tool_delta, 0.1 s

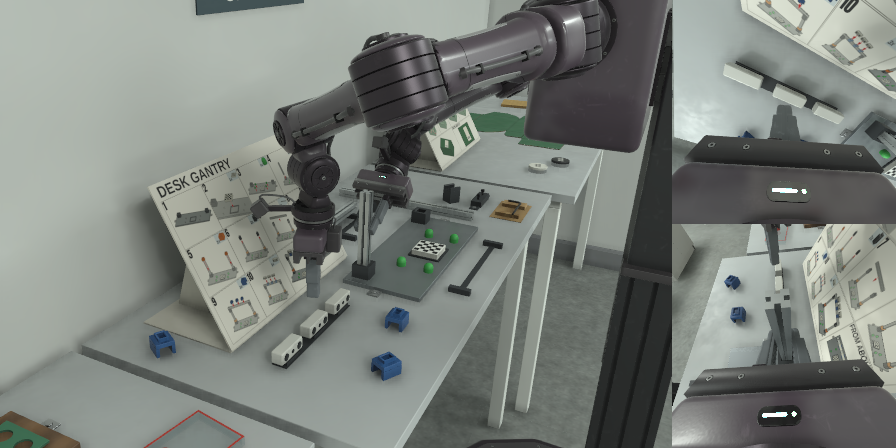R 68 501 1187, -38 57 -73, -89 0 46, 19. L -28 526 969, 0 100 0, 13 0 99, 0. Base. Camera 1399, 1 39 92, 100 -2 0

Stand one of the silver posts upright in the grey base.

R498500501500500500525 L500500500 B500500500
